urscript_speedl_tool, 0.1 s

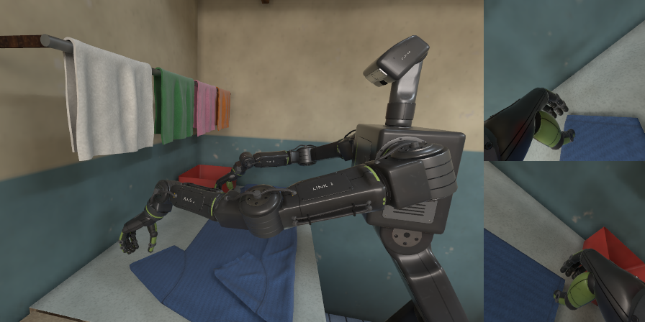R -73 425 1109, 0 100 0, -98 0 21, 36, tips 15 21 125, 21 73 126, 4 72 125, -13 73 122, -27 75 109. L -290 428 671, 1 100 0, 98 -1 -20, 36, tips 15 -21 124, 21 -72 126, 4 -73 126, -13 -73 121, -27 -75 110. Base. Camera 487, 1 21 98, 100 -4 0

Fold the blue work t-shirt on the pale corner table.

speedl(in_tool([0.000, 0.005, 0.021, 0.00, 0.00, 0.00]), a=5) # right
rq_move(159) # right
set_thumb([0.000, 0.000, 0.000]) # right
set_index([0.000, 0.000, 0.000]) # right
set_middle([0.000, 0.000, 0.000]) # right
set_ring([0.000, 0.000, 0.000]) # right
set_little([0.000, 0.000, 0.000]) # right
speedl(in_tool([-0.002, 0.001, 0.021, 0.00, 0.00, 0.00]), a=5) # left
rq_move(159) # left
set_thumb([0.000, 0.000, 0.000]) # left
set_index([0.000, 0.000, 0.000]) # left
set_middle([0.000, 0.000, 0.000]) # left
set_ring([0.000, 0.000, 0.000]) # left
set_little([0.000, 0.000, 0.000]) # left
set_base([0.000, 0.000, 0.00])
